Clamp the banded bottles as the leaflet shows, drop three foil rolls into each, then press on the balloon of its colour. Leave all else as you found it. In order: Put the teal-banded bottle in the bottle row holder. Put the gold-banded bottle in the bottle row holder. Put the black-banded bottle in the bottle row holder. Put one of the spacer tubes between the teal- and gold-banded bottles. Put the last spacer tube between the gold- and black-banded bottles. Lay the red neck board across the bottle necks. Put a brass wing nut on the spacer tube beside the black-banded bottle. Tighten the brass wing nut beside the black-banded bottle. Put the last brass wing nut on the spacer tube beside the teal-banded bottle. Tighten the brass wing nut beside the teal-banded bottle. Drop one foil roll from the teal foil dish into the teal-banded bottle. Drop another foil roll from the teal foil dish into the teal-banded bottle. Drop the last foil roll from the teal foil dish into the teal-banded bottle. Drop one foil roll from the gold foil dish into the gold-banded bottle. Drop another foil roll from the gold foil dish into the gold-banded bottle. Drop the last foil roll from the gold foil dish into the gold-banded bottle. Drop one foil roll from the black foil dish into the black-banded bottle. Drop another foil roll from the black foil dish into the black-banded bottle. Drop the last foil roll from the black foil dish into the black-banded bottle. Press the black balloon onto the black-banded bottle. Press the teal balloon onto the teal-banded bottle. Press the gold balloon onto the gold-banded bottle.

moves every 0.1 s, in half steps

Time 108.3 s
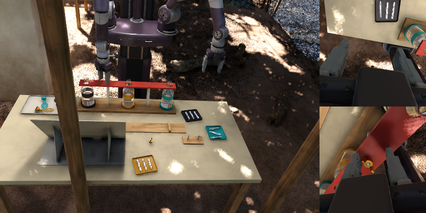C538 R441718570500600500417500555046e440591581 L596687575499600501401499490082e567571601

R462500490498470501500
R470500508500472500500e477502500 Le502500499
R477500520500472500500e484502512
R488502535500472500500e491502521 Le502500499
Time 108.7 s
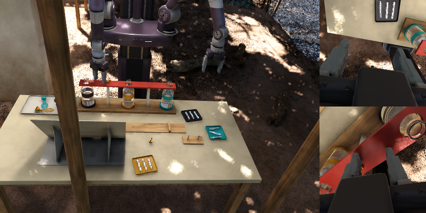C538 R435718572500600500407500536046e435591581 L596687575499600501401499489082e567571601

R496502541500472500500e498500529 Le503500498
R507500540500470500500e506500531
R514500540500470500500e512500532 Le500502500
R521498529500472500500e518500524
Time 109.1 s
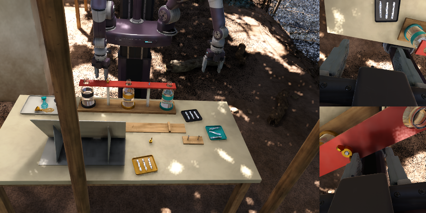C538 R437718579500600499401500516046e436591588 L596687575499600501401499490082e567571601

R524498514500472500500e521500509
R526500497502470499500e522500490
R525500483502470499500
R522500467500470500500
